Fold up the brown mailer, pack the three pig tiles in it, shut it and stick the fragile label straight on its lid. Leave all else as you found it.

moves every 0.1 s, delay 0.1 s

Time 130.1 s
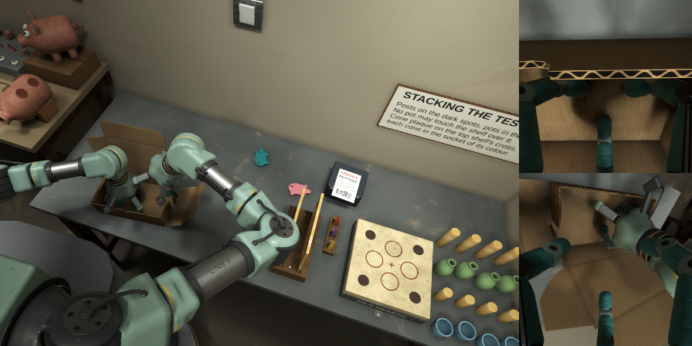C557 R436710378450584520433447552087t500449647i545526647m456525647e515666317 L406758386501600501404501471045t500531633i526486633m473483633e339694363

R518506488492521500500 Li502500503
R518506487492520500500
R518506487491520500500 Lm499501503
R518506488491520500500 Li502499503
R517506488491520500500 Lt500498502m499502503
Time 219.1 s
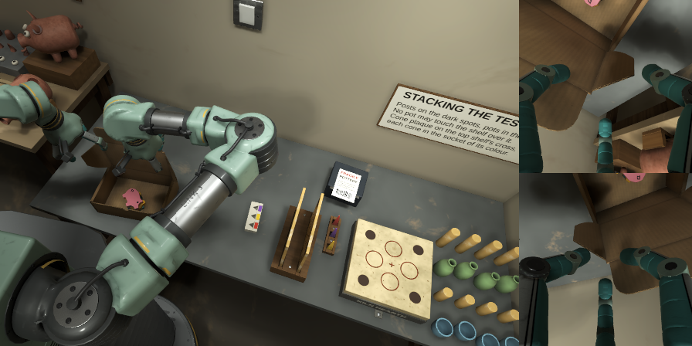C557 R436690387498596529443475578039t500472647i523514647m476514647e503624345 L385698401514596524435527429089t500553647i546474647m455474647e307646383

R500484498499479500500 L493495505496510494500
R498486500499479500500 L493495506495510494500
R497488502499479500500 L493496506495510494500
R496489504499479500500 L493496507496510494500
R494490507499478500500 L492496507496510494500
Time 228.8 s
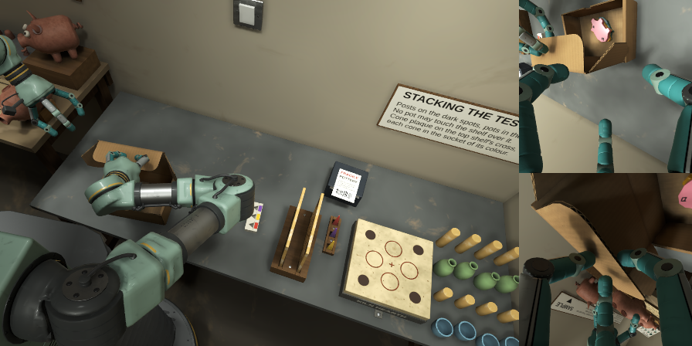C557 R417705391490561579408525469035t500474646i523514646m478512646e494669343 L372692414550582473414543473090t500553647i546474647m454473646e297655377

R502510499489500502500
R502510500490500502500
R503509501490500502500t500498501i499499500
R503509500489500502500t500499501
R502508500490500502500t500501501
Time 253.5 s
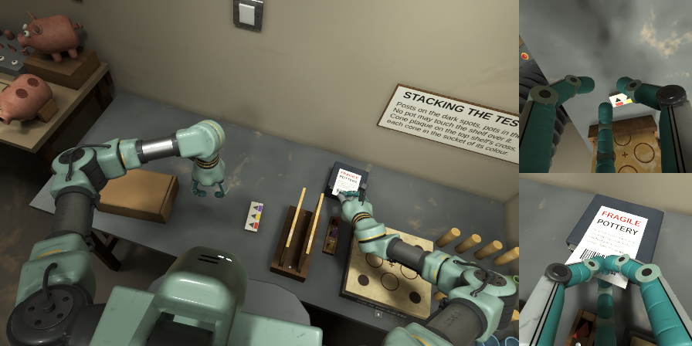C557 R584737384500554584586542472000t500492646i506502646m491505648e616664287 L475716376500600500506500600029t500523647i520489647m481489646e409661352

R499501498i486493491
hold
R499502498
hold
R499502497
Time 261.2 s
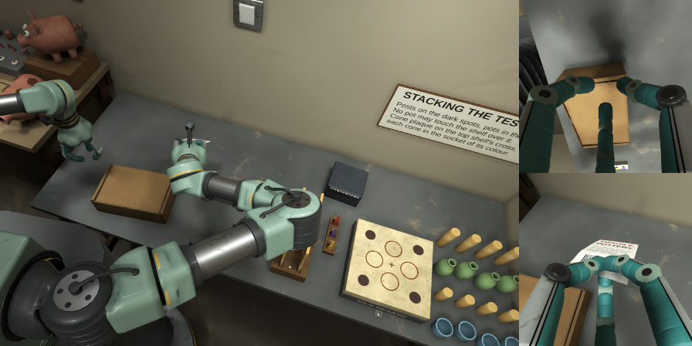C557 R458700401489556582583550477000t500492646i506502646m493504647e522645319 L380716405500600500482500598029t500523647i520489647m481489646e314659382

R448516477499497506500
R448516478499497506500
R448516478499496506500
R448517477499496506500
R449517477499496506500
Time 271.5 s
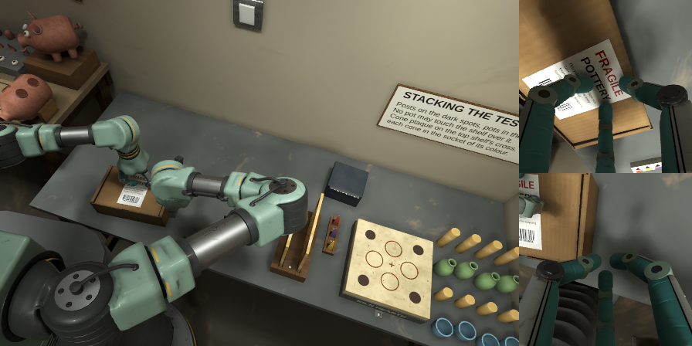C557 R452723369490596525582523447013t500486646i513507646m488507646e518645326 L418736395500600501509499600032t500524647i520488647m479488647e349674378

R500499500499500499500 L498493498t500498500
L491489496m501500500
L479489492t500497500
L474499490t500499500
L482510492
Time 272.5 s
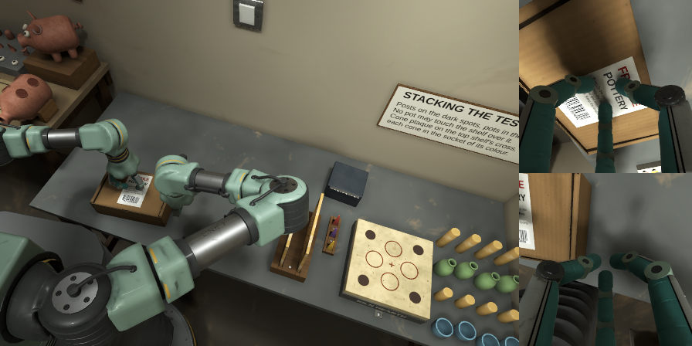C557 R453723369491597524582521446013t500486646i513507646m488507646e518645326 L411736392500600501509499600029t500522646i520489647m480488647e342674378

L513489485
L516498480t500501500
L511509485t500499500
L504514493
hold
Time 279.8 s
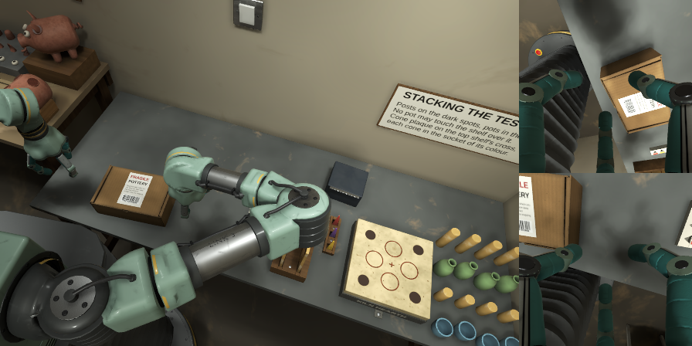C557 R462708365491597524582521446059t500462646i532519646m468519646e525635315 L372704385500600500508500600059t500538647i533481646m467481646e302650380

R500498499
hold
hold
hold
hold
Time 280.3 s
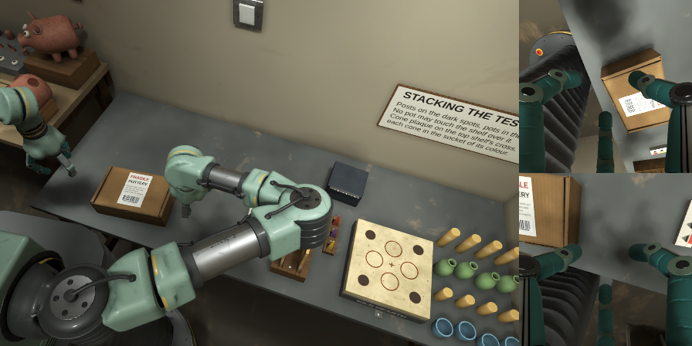C557 R462708365491597524582521446059t500462646i533519646m467519646e525634314 L372704386500600500508500600059t500538647i533481646m467481646e302650380

hold
hold
hold
hold
hold
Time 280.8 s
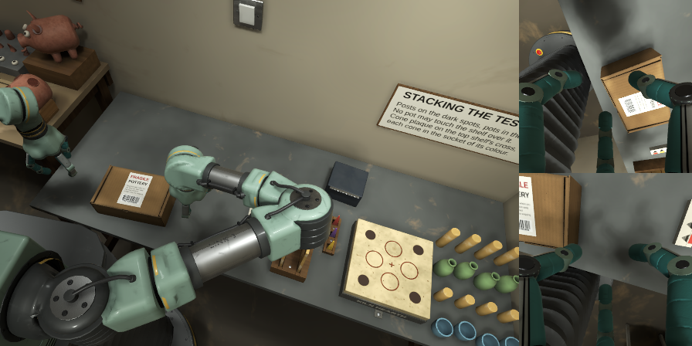C557 R462708365491597524582521446059t500462646i533519646m467519646e525634314 L372704386500600500508500600059t500538647i533481646m467481646e302650381

done
